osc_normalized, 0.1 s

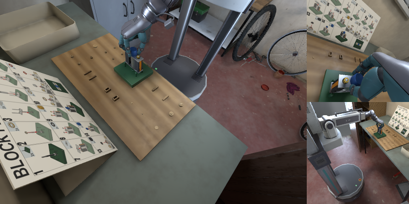R 667 -42 940, 3 1 -100, 77 -63 2, 23, tips 15 26 122, 25 63 123, 6 65 121, -8 28 65, -17 31 57. Base. Camera 1009 247 1325, -46 -21 -86, -57 81 11

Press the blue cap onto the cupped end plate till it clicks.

[0.000, 0.000, 0.000, 0.000, 0.000, 0.000, 0.49, 0.000, 0.000, 0.000, 0.001, 0.008, 0.001, 0.000, 0.009, 0.001, 0.000, 0.000, 0.000, 0.000, 0.000, 0.000, 0.000, 0.000, 0.000]
